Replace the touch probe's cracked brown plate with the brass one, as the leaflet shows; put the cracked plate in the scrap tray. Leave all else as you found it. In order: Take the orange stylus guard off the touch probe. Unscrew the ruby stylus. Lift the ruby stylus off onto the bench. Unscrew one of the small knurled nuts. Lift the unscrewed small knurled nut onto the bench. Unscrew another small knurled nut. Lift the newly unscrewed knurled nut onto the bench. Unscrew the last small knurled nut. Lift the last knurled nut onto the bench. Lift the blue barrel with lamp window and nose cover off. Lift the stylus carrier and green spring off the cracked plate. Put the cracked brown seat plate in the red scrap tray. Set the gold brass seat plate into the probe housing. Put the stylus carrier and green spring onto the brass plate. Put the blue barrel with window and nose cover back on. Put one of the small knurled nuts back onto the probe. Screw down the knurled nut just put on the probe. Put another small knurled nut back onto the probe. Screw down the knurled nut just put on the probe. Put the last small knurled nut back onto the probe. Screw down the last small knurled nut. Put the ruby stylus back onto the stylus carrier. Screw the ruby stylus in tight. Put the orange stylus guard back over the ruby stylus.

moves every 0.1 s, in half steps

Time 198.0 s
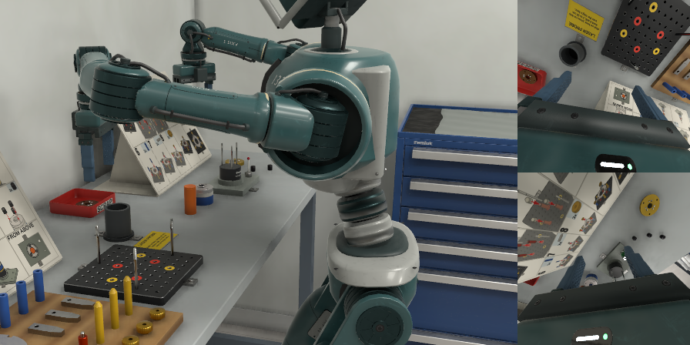C516 R459593731499600500582501557072e530556715 L421595586500600500490500400110e448543516

R570516583500516500500
R569518581500516500500
R567520583500514500500
R563528578500514500500
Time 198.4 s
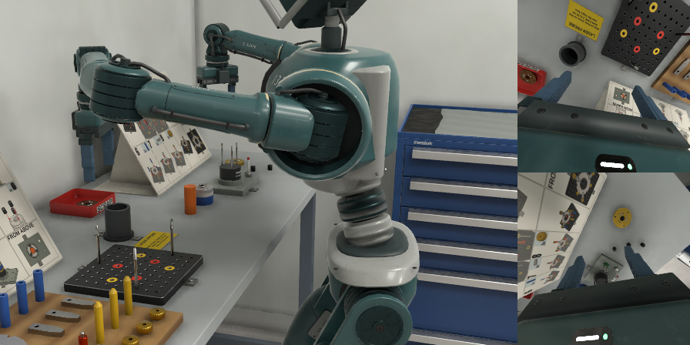C516 R474597748499600499588501547072e539557715 L421595586500600500490500400110e448543516

R559540571501514499500
R543560550501514499500
R525580528500514500500
R510594513500514500500
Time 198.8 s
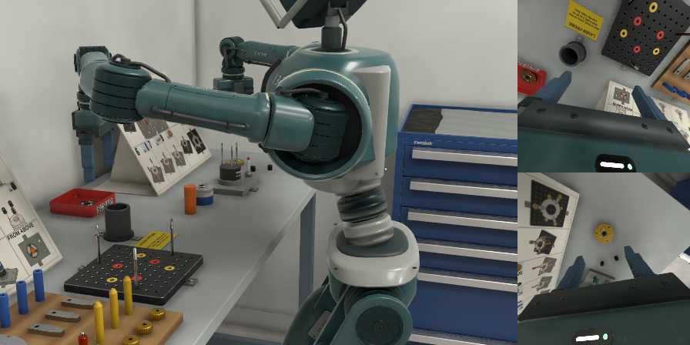C516 R483609759499600499593501538072e543558715 L421595586500600500490500400110e448543516

R503596506500516500500
R500580500500514500500
R501558499503514500500
R499532499
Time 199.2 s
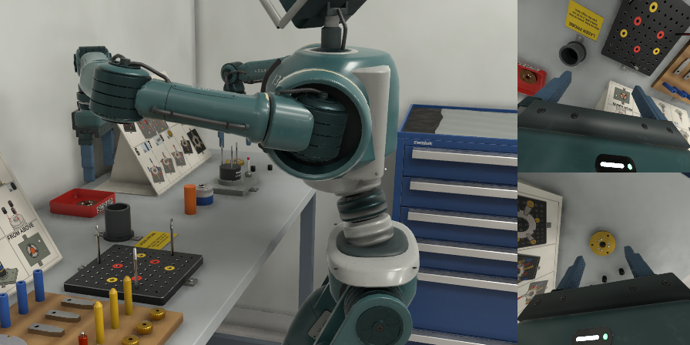C516 R484626760500600500596501527072e542558715 L421595586500600500490500400110e448543516

R499510499500504500500
R500500500
hold
R500502500
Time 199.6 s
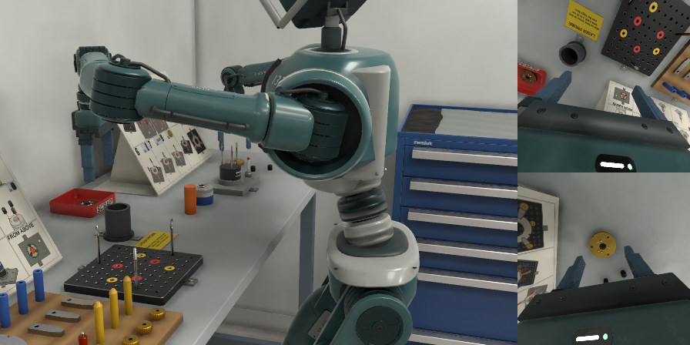C516 R484627760500600500597501525072e542559715 L421595586500600500490500400110e448543516

R499514501
R497530503
R497540503
R499542501
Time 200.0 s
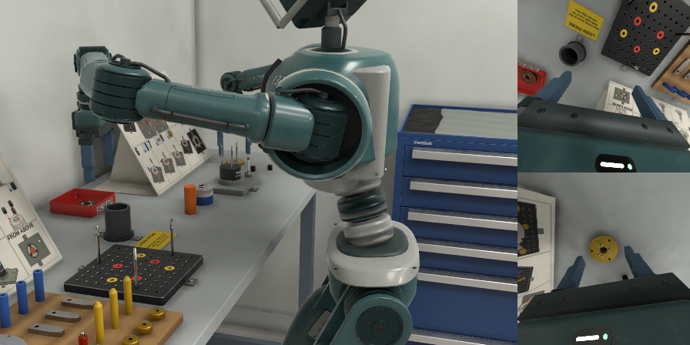C516 R483633760500600500597501525072e540559715 L421595586500600500490500400110e448543516

R500536500
R499526501
R500514500
hold
